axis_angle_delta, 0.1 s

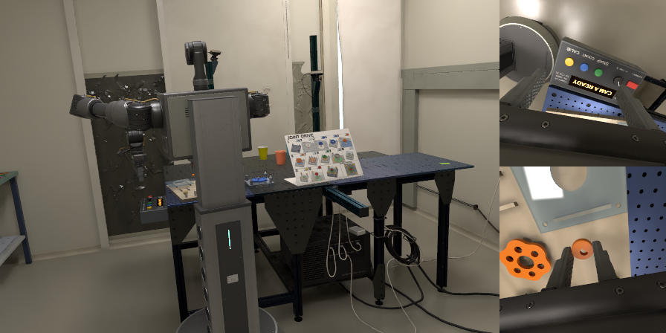R 636 -63 78, 0 0 -100, 100 3 0, 29. L 413 266 148, 0 0 -100, 100 0 0, 102. Base. Camera -1632 426 574, 92 -34 -20, -36 -93 -7

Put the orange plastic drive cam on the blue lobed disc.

right position: -2.4 -3.9 2.4; rotation: 0.07 0.05 -1.00 5.5; gripper: 1.8
left position: 0.0 0.0 0.0
base: 0.0 0.0 0.0
